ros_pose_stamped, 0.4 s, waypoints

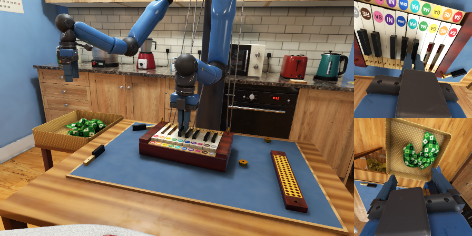R 623 -160 226, 0 0 -100, -50 -87 0, 94. L 380 336 98, 0 0 -100, 52 -85 0, 11. Base. Camera 886 913 401, -60 -73 -33, -78 63 3
right_pose: {position: {x: 0.6227, y: -0.1596, z: 0.2262}, orientation: {x: 0.966, y: -0.260, z: -0.002, w: 0.001}}
right_gripper: {position: 0.0940}
left_pose: {position: {x: 0.3800, y: 0.3364, z: 0.0975}, orientation: {x: -0.962, y: -0.272, z: 0.001, w: 0.000}}
left_gripper: {position: 0.0110}
base: {forward: 0.0000, left: 0.0000, turn_left: 0.000}

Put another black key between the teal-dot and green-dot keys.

right_pose: {position: {x: 0.6226, y: -0.1595, z: 0.2262}, orientation: {x: 0.966, y: -0.260, z: -0.002, w: 0.001}}
left_pose: {position: {x: 0.3790, y: 0.3363, z: 0.0884}, orientation: {x: -0.963, y: -0.269, z: 0.001, w: -0.002}}
left_gripper: {position: 0.0060}
base: {forward: -0.0006, left: -0.0003, turn_left: 0.000}
